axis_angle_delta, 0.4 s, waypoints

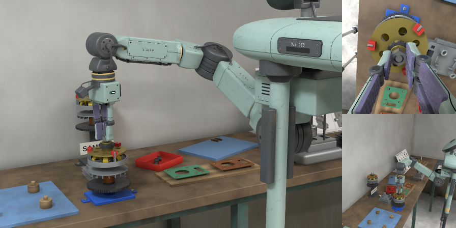R 581 334 988, 0 0 -100, 99 12 0, 21. Base. Camera -822 1003 1377, 83 -52 -21, -54 -84 -3

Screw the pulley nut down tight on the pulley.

position: 0.0 -0.1 0.0; rotation: 0.00 0.01 -1.00 56.3; gripper: 1.0
base: -0.1 0.0 0.0
